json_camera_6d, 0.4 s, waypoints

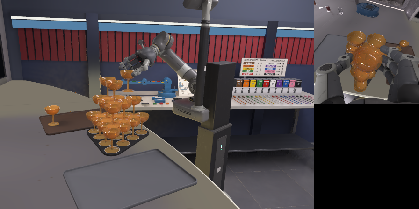R -143 -171 1320, -67 67 -33, -62 -24 75, 78, tips 0 -50 176, 30 46 178, 0 52 178, -30 45 178. Base. Camera 575, 3 -96 -29
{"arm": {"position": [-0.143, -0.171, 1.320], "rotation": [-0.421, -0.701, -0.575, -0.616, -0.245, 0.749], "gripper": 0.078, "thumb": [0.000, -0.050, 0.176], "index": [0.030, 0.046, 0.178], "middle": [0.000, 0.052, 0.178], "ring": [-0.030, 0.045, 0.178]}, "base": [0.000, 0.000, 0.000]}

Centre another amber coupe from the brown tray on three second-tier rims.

{"arm": {"position": [-0.140, -0.156, 1.310], "rotation": [-0.417, -0.699, -0.581, -0.626, -0.242, 0.742], "gripper": 0.063, "thumb": [0.000, -0.046, 0.176], "index": [0.030, 0.045, 0.178], "middle": [0.000, 0.046, 0.178], "ring": [-0.030, 0.044, 0.178]}, "base": [0.000, 0.000, 0.000]}
